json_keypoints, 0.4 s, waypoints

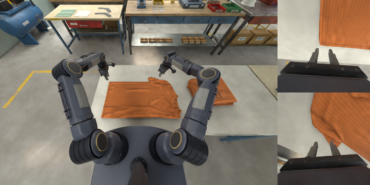R 666 -219 906, 15 5 -99, -64 76 -5, 41. L 631 293 904, 0 0 -100, -100 1 0, 33. Base. Head 0 58. Camera 44 0 1578, 53 0 -85, 0 -100 0
{"right": {"points": [648.8, -225.1, 1024.6, 685.9, -241.9, 907.8, 646.8, -195.6, 904.4]}, "left": {"points": [630.8, 292.8, 1024.2, 604.0, 293.2, 904.2, 657.4, 292.8, 904.2]}, "base": [0.0, 0.0, 0.000], "head": [0.001, 1.011]}

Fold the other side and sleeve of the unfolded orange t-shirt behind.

{"right": {"points": [649.5, -256.6, 1009.0, 685.0, -263.4, 890.7, 629.0, -240.1, 888.1]}, "left": {"points": [636.2, 292.6, 1005.9, 609.5, 293.0, 885.9, 662.9, 292.6, 885.9]}, "base": [0.1, 0.0, 0.000], "head": [-0.001, 1.011]}
